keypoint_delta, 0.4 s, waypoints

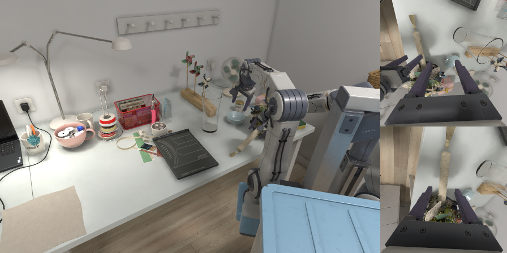R 336 674 983, -15 86 48, -70 -44 57, 58. L 242 539 1016, -2 90 43, -70 -32 64, 58. Camera 786, 1 55 84, 100 -1 0

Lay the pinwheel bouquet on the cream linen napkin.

R516548553 L499500500501500500501500500
